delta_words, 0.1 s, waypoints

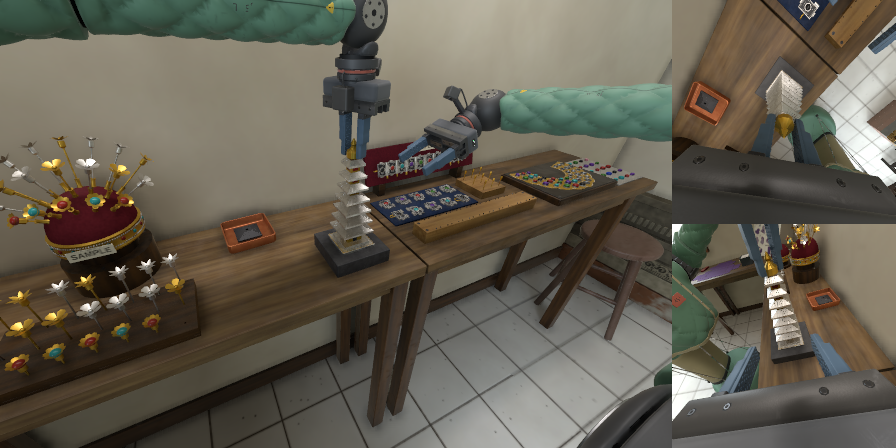R 174 241 605, -82 43 -39, -43 0 90, 72. L 33 189 537, 0 100 0, 77 0 -64, 25. Camera 1238, 0 55 83, 100 0 0

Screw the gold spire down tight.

R right 0 tipaway 0 L left 1 away 1 cw 40 tipright 1 close 25
